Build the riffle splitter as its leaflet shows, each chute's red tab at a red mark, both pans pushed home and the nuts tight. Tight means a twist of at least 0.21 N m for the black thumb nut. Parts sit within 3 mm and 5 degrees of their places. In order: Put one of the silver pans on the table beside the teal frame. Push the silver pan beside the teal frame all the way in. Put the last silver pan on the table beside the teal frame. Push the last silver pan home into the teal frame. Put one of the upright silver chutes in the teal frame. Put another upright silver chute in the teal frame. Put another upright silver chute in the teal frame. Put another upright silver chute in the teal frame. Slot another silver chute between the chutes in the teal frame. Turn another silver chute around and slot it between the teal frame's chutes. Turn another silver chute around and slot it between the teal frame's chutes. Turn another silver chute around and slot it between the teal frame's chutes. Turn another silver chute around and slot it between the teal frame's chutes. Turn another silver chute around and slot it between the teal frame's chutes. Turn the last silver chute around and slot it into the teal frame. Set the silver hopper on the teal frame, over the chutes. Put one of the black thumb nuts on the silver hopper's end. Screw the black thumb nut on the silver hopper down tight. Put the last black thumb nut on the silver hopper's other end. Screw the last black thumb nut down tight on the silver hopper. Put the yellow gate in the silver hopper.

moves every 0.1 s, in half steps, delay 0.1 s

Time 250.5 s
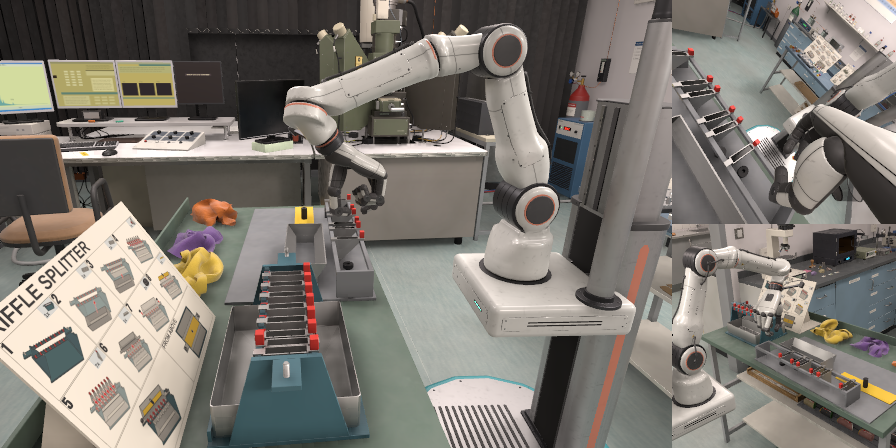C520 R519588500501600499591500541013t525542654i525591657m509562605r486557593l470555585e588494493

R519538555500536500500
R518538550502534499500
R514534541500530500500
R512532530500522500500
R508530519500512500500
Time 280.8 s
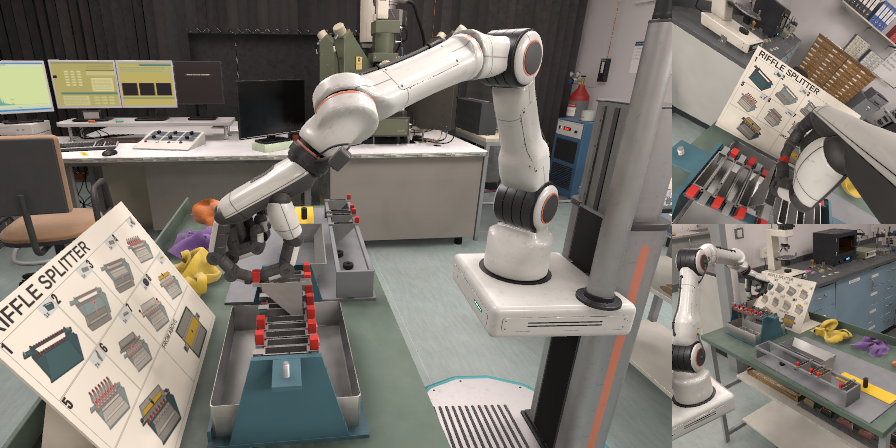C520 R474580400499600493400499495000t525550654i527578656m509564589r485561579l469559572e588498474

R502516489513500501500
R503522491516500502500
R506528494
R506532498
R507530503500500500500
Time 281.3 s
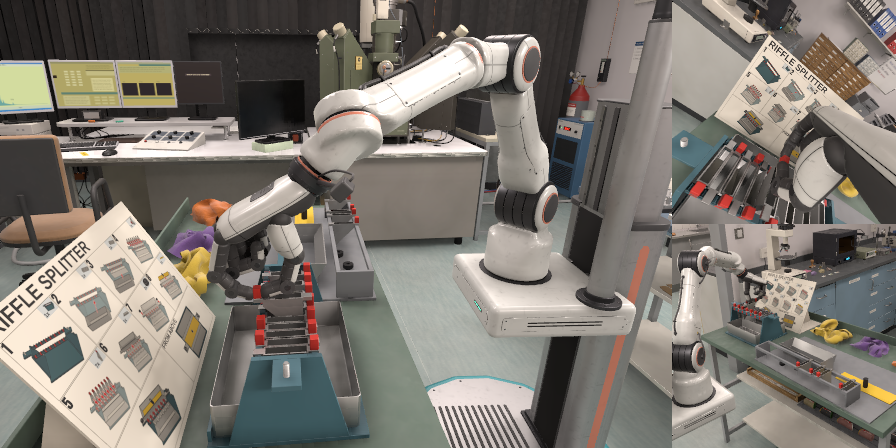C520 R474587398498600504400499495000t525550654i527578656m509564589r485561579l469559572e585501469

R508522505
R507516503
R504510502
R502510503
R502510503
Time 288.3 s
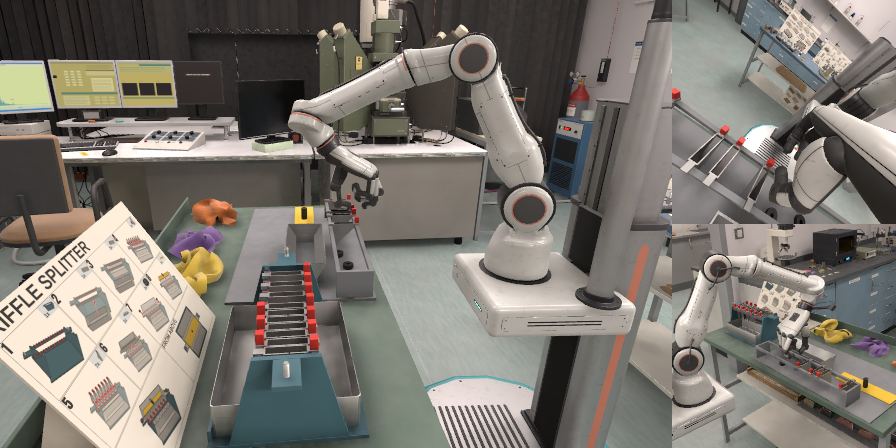C520 R521599542501600499600499509014t524542655i525592657m509562605r486557594l470556584e581498508

R502512503
hold
hold
R502498499
hold
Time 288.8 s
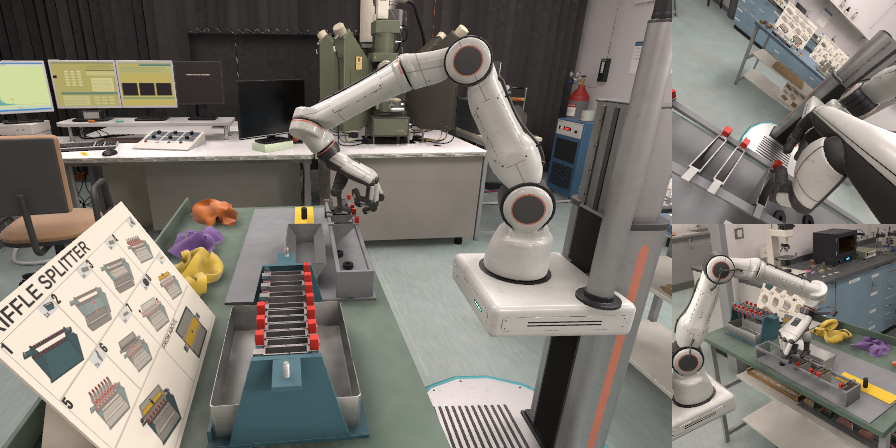C520 R522602543502600499600498506014t524542655i525592657m509562605r486557594l470556584e579499509

hold
R502500499
R501500497
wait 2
R503498501
hold
R503508501
R502522499499500503500
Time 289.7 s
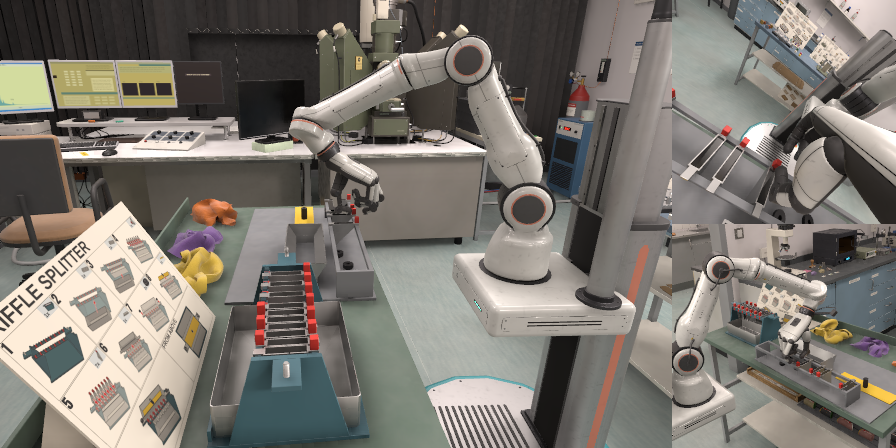C520 R522603543502600499600499506014t524542655i525592657m509562605r486557594l470556584e579499509

R502528499
R502526499
R501516502
hold
hold
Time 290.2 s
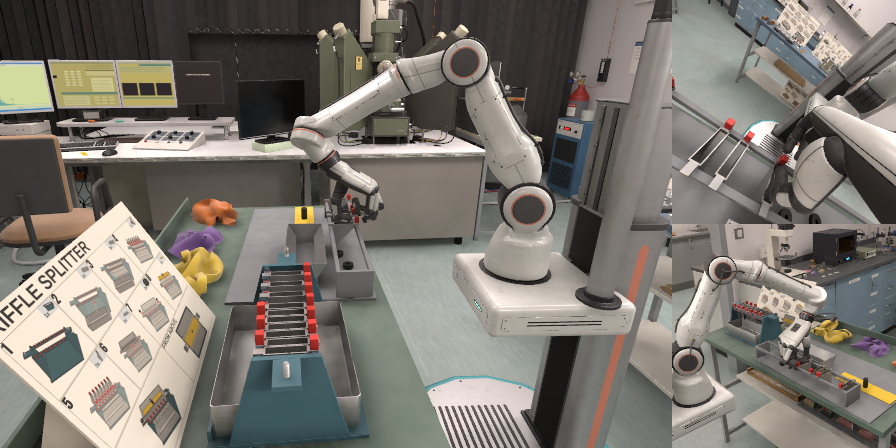C520 R522609543501600499600499506014t524542655i525592657m509562605r486557594l470556584e578500510

R502498499i500498500
Rt500504500i500495500
R502500499501500502500
Rt500504500i501495500
Rt500503500i501495500
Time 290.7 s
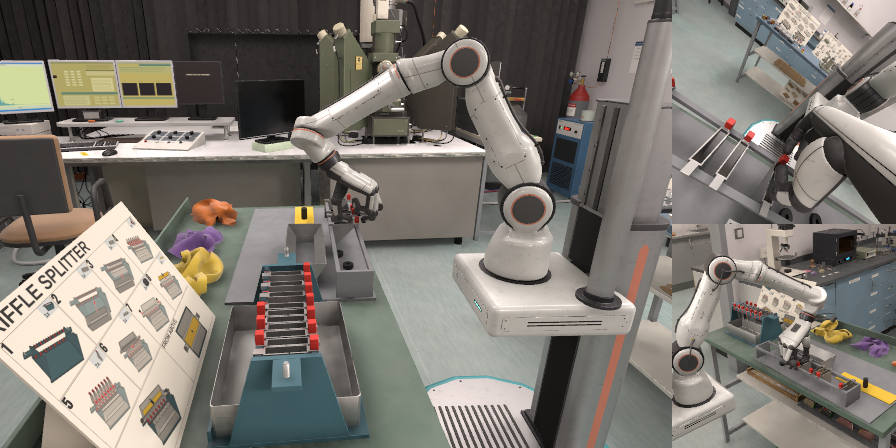C520 R522609543500600499600500506009t524545655i525588657m509562605r486557594l470556584e578500509

Ri501495500
Rt500503500i500495500
Rt500504500i500495500
Rt500504500i500495500
Rt500500499i500499499
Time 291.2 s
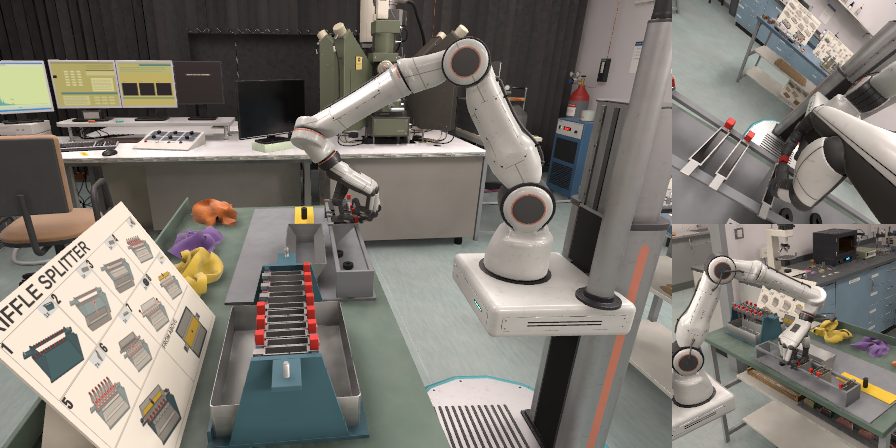C520 R522609543500600499600500506001t524549655i526581657m509562605r486557594l470556584e578500509

Rt501502498i501497498m500500499r500500498
Rt501506497i502494496m500500496r500500496l501500497
Rt501509496i502491495m500499495r500500496l501501496
Ri501492496m500500495r500500496
Rm500500495r500500496l501501496
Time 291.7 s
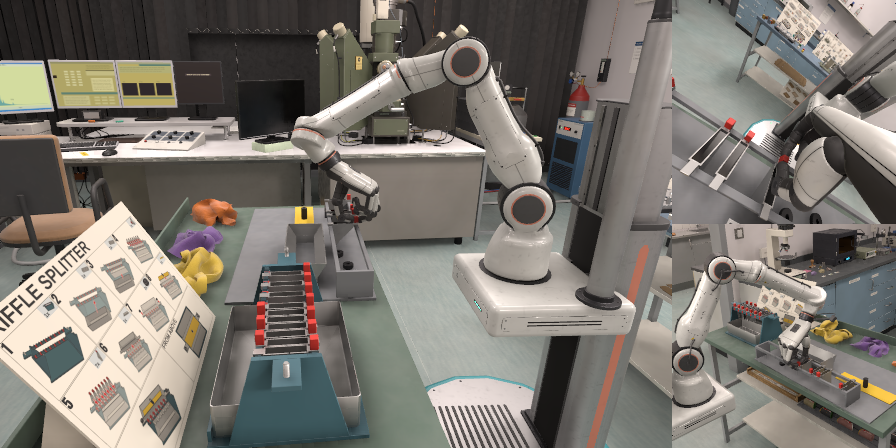C520 R522609543500600499600500506000t525550654i527579656m509561601r486557590l470556581e578500509

Rt501508497m500500496r500500496
Rm500500496r500501496l500501497
R503496501m500500496r500501496l500501497
R503484501m500500496r499501496l500501497
R502466499m500501496r499501496l500501497
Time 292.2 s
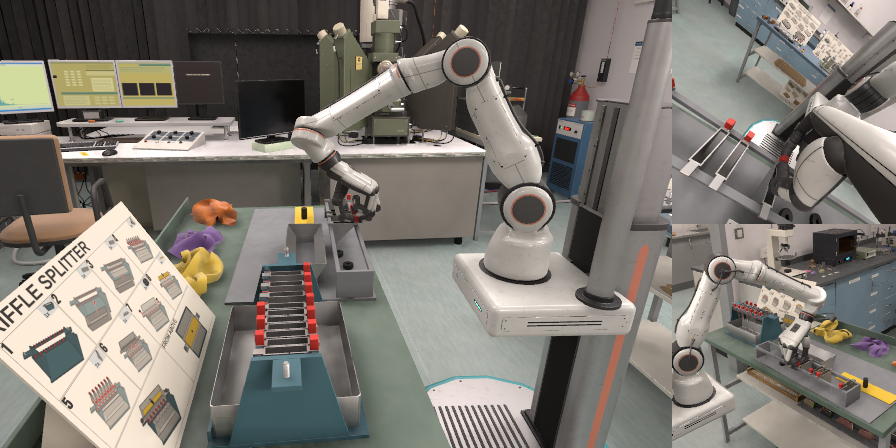C520 R522609543500600499600500506000t525551654i526579656m509562593r486558584l470558575e578500509

R500442500
R501424497m500502498r500502498l500501498
R498422489500492500500
R492424477502482499500
R489430464502472499500r499501499
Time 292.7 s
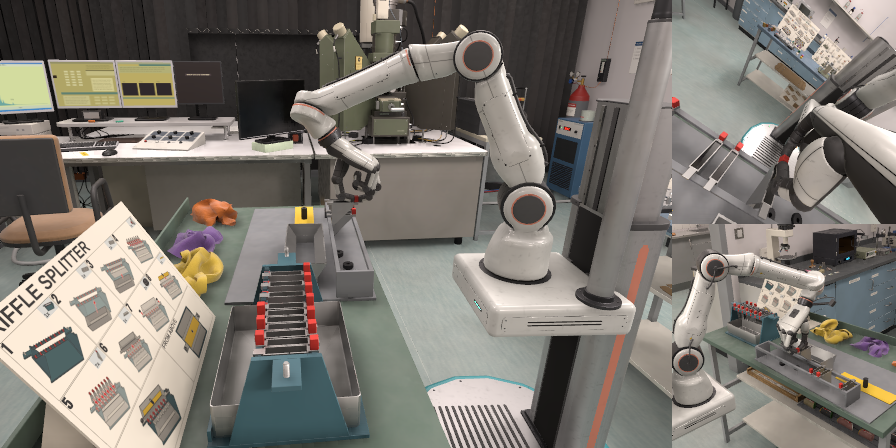C520 R521591541499600499599501511000t525551654i526579656m510564589r486560580l469560572e584497507

R487434458502466499500
R487434454504464500500
R484436453504464500500
R483440449503462501500
R481446445503462501500
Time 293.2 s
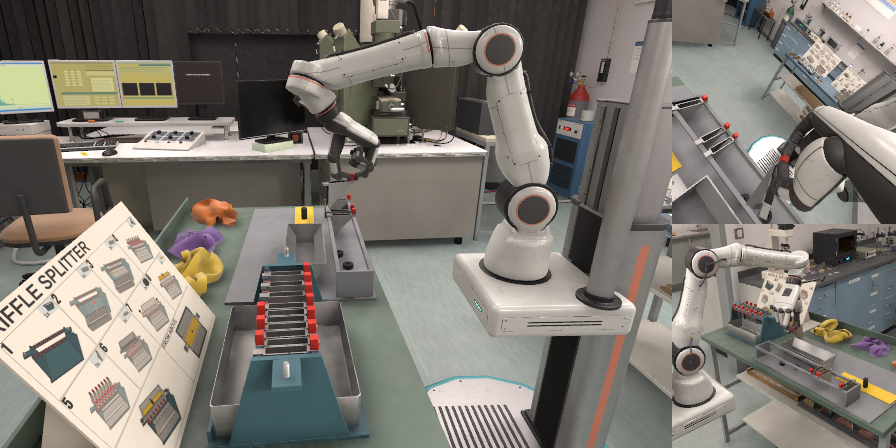C520 R517573530499600502591500542000t525551654i526579656m510564589r485561579l469560572e590494501

R481456441503464501500
R481464438500464500500
R483474444501464502500
R486480452501464502500
R485486455501462502500
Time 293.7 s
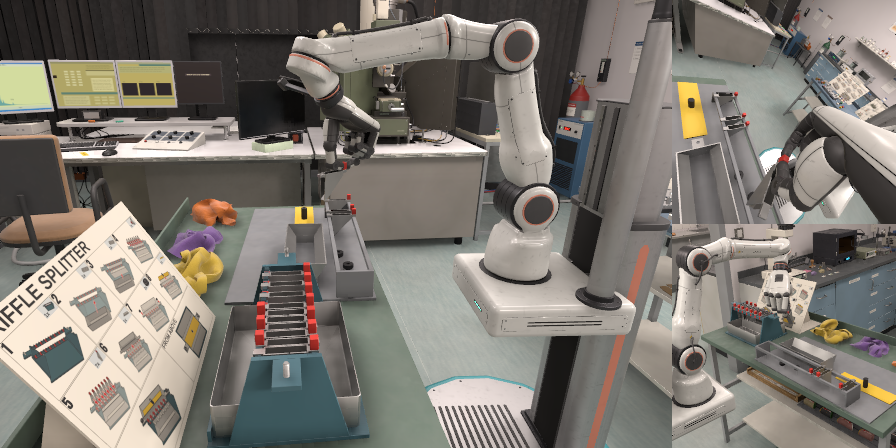C520 R511563514498600503571499570000t525551654i526579656m510564589r485561579l469560572e595492495

R485488455501464502500
R486490452500464504500
R485492450500464504500
R485494448500464504500
R484496446499464503500
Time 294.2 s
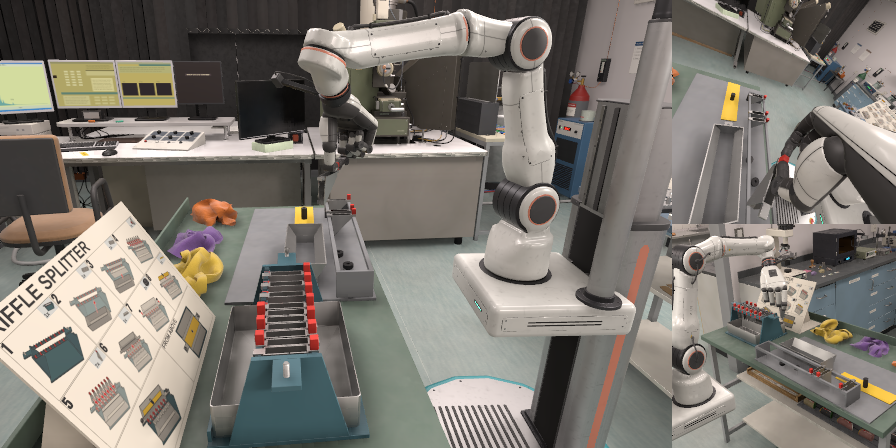C520 R506561501495600504542499591000t525551654i526579656m510564589r485561579l469560572e600491493

R484496446499462503500
R482498447498462504500
R481498445499464506500
R483498444499464506500
R484498446498464504500
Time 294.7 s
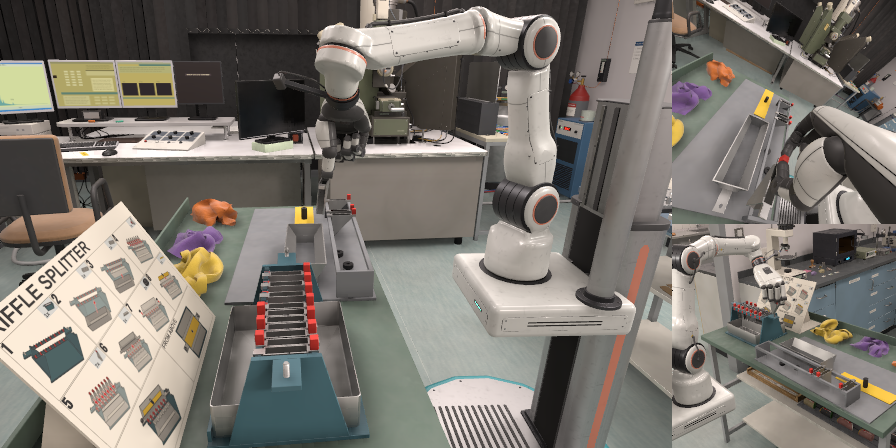C520 R501561485492600502509498600000t525551654i526579656m510564589r485561579l469560572e603491491

R482498447498464504500
R481498445498462504500
R481498445498462504500
R483498444498462504500
R482498447498464504500
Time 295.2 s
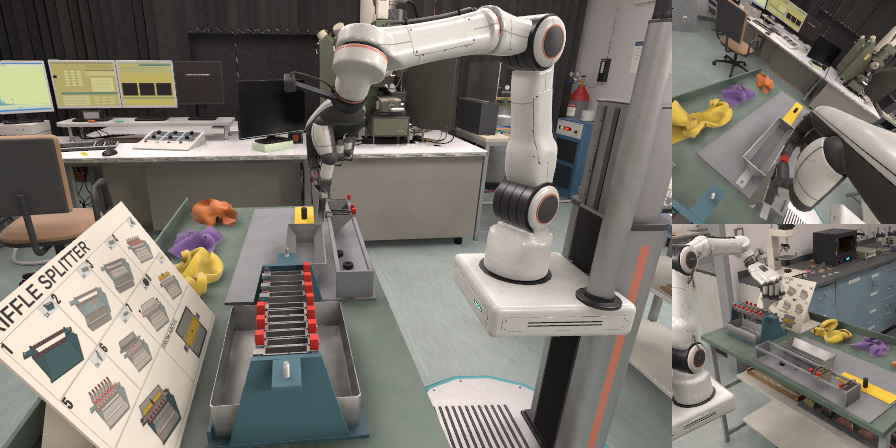C520 R495561470491600499473498596000t525551654i526579656m510564589r485561579l469560572e605490490

R482496447496464505500
R481496445496462505500
R481496448496464505500
R481498448495464503500
R482500450495464503500
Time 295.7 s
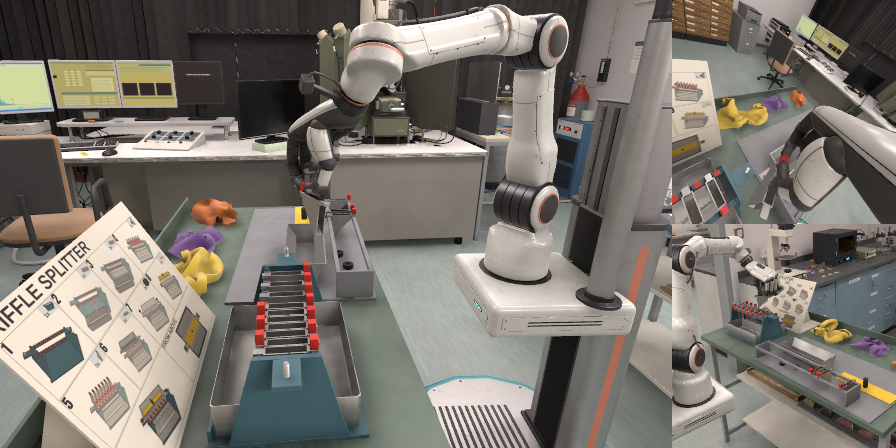C520 R490561454490599495442498582000t525551654i526579656m510564589r485561579l469560572e607490490

R483498452495462503500
R485498455495464503500
R483498456496462505500
R483502459496464505500
R484502460495464503500
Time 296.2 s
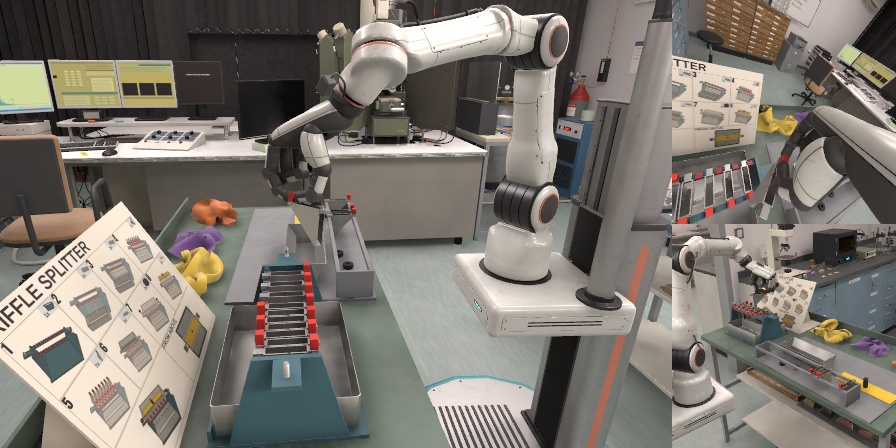C520 R485562440491599490417498556000t525551654i526579656m510564589r485561579l469560572e607490489

R480504451494462502500
R478506440494464502500
R475512435495464503500
R475516435495464503500
R475518440494464502500
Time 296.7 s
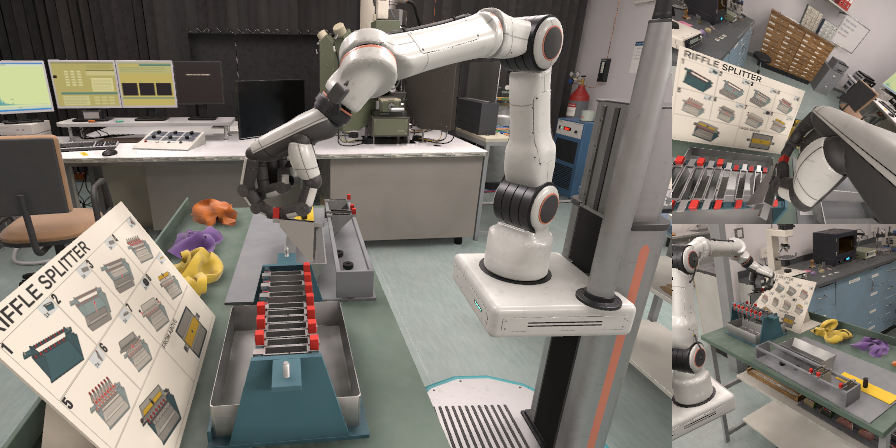C520 R479565424495599485403499525000t525551654i526579656m510564589r485561579l469560572e603491487

R477520446494464502500
R481522455492466503500
R483522463494470502500
R490522478494480502500
R495526489
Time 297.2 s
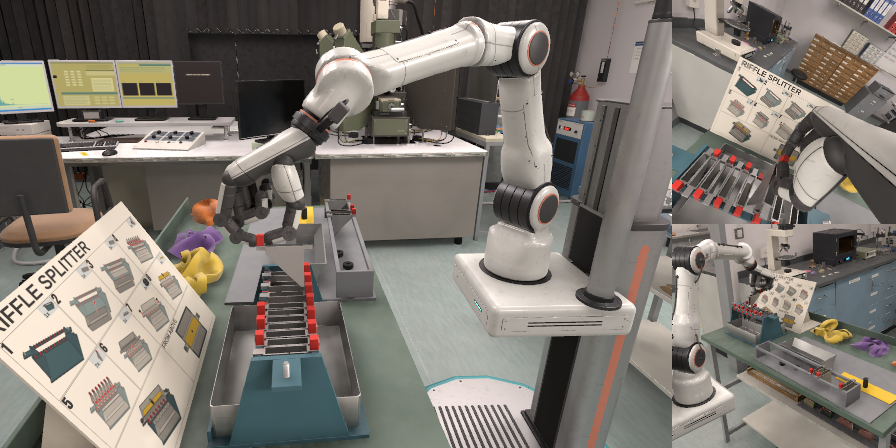C520 R474571410500598482400499493000t525551654i526579656m510564589r485561579l469560572e595494483

R498518501
R499506503
hold
hold
hold
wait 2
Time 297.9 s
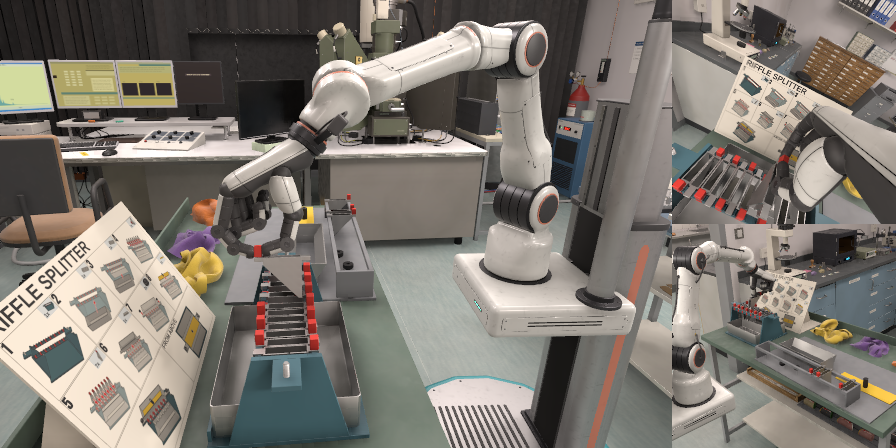C520 R473574409500598480400498492000t525551654i526579656m510564589r485561579l469560572e593494482

R502496506
hold
hold
R502498503
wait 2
R500498507501500497500
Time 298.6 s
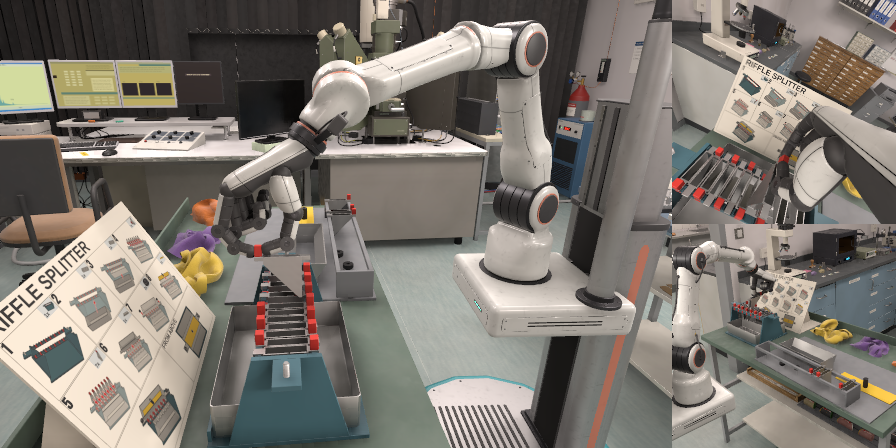C520 R473574409500598480400498492000t525551654i526579656m510564589r485561579l469560572e593494482

R499500510
R500502507501502497500
R502504503
R502506503
R502506506
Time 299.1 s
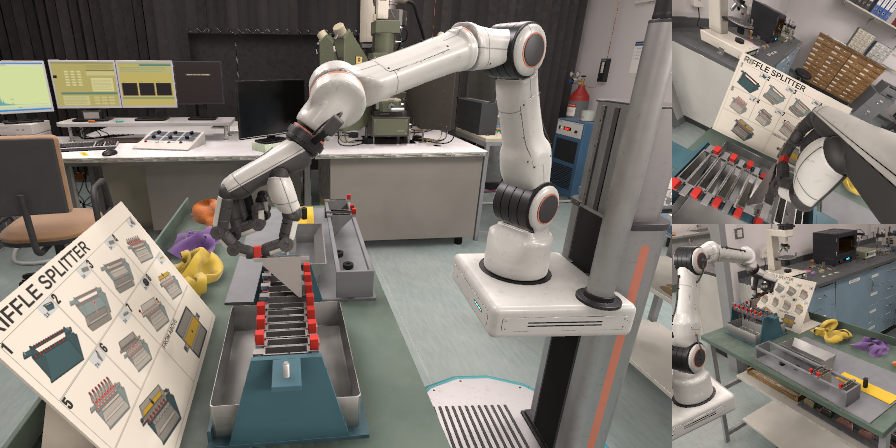C520 R473576411502598481400500493000t525551654i526579656m510564589r485561579l469560572e593494482

R503506508
R503504508
R501504509
R500504507501500502500
R502502503503500501500
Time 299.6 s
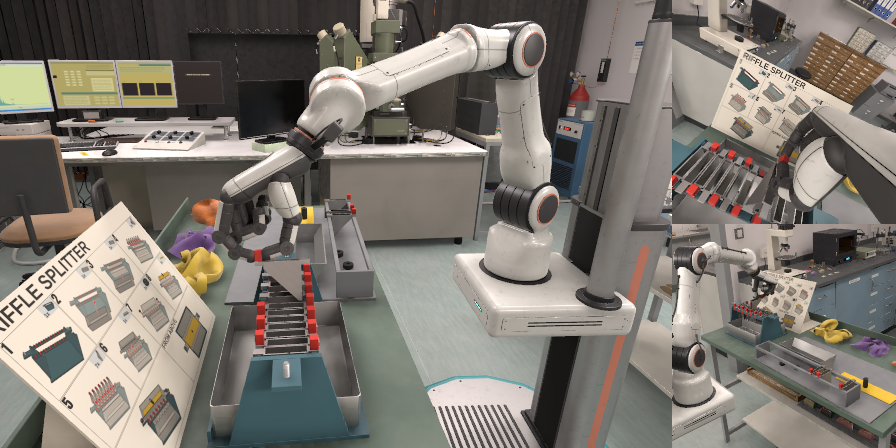C520 R473578412502598481400500493000t525551654i526579656m510564589r485561579l469560572e593494482

R503502498506500501500
R503504491511500502500
R504506488516500502500
R502502489513500501500
R503502493510500501500
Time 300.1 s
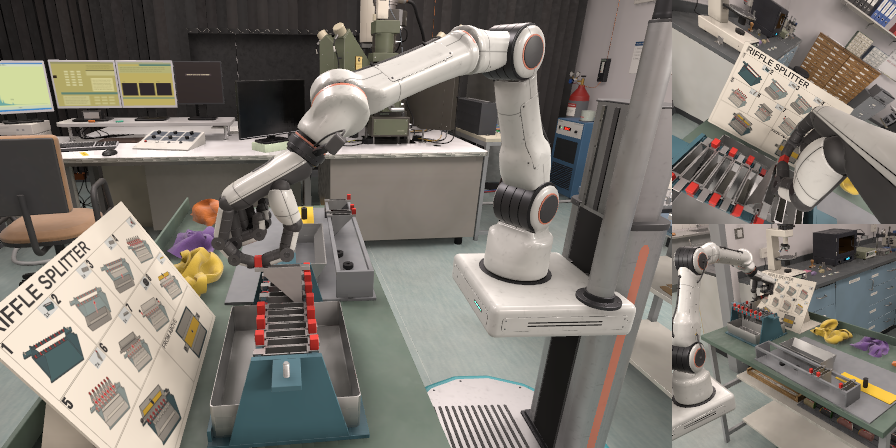C520 R473580410501599490400500493000t525551654i526579656m510564589r485561579l469560572e591495480

R502498499
hold
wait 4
R503498501
hold
hold
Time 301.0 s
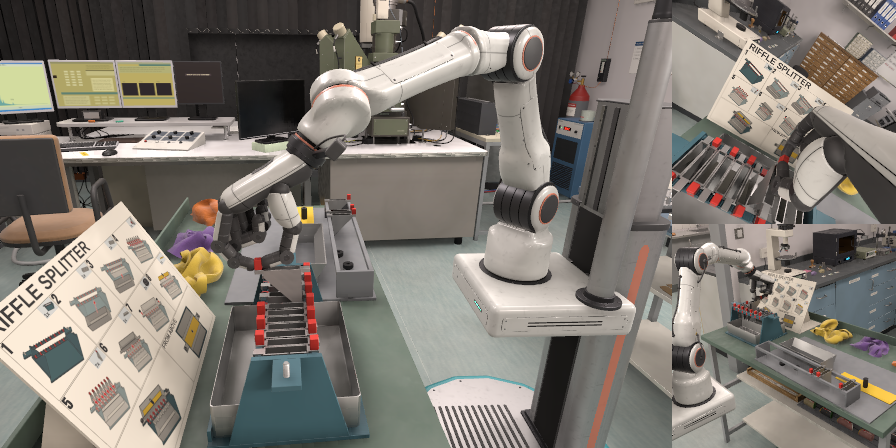C520 R473580410500600493400500493000t525551654i526579656m510564589r485561579l469560572e590496478

hold
R502506496504498500500
R503516491510498501500
R505530490511500502500
R506536494508500502500
R506534498
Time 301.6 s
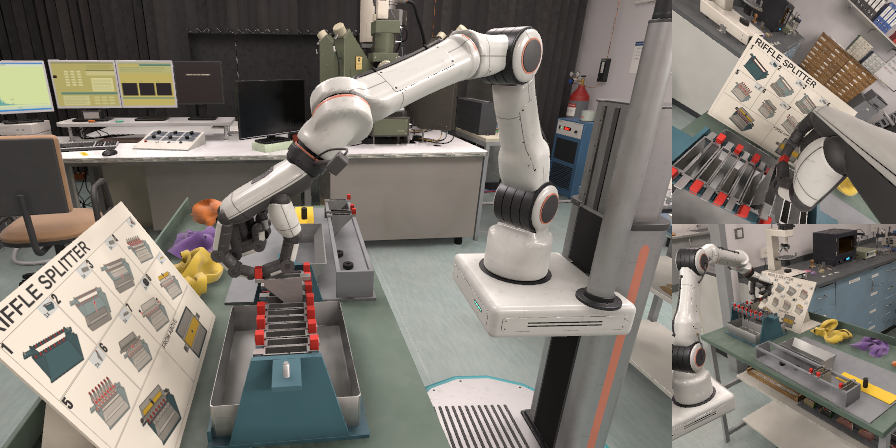C520 R473584408500600499400500492000t525551654i526579656m510564589r485561579l469560572e589497476

R507530500
R507522503500500500500
R507516503
R504512502
R502510503
